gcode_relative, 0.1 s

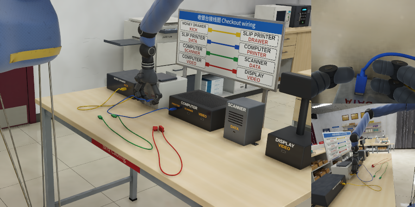R 793 30 834, 7 1 -100, 4 100 1, 25, tips 0 -24 159, 15 23 160, -15 23 160. Base. Camera -562 -1204 1426, 72 63 -31, 67 -74 4

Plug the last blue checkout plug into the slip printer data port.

G91 G1 X0.0 Y0.0 Z0.0 A0.0 B0.0 C0.0 S23.0
M100 (thumb) 0.0 2.6 -0.8
M100 (index) 0.0 -1.9 0.1
M100 (middle) 0.0 -1.5 0.3
